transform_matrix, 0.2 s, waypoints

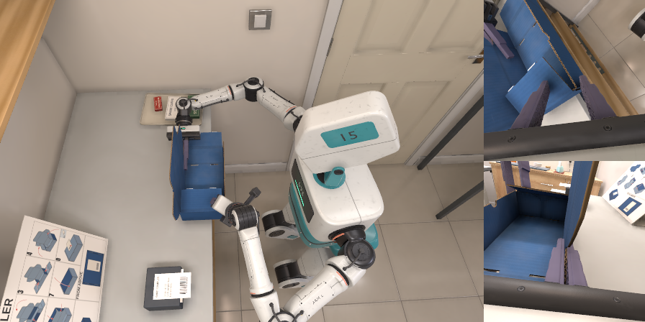R 526 -245 887, 15 95 -26, 99 -16 0, 3. L 413 -37 926, 19 -54 -82, -71 50 -50, 55. Base. Camera 451 433 2005, -12 -50 -86, -98 20 1
right matrix: 0.036 0.988 0.151 0.526 0.258 -0.156 0.953 -0.245 0.965 0.004 -0.261 0.887; gripper: 0.003
left matrix: -0.674 -0.713 0.195 0.413 -0.681 0.496 -0.539 -0.037 0.288 -0.496 -0.819 0.926; gripper: 0.055
base: 0.000 0.000 0.000

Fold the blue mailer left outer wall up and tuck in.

right matrix: 0.035 0.989 0.141 0.525 0.255 -0.145 0.956 -0.243 0.966 0.003 -0.258 0.886; gripper: 0.000
left matrix: -0.694 -0.699 0.174 0.415 -0.696 0.590 -0.409 -0.035 0.183 -0.405 -0.896 0.920
